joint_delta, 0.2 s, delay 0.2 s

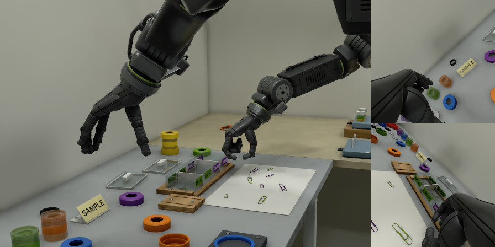R joints 2 52 -45 111 34 -34 21, 373 -164 41, -6 17 -98, 87 49 3, 6, tips 15 26 90, 15 52 92, 5 36 61, -8 35 53, -18 33 49. L joints 60 78 -90 125 30 -51 70, 439 300 182, 0 0 -100, -100 0 0, 81, tips 13 10 103, 18 -89 104, 3 -90 105, -11 -90 102, -24 -88 86. Torso joints 857. Camera 16 1004 385, 39 -90 -20, -92 -39 -3

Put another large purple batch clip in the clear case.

R268415576590217479629499t500501500i500500500m500500501r500499502l501500501 L500499500499500500500500
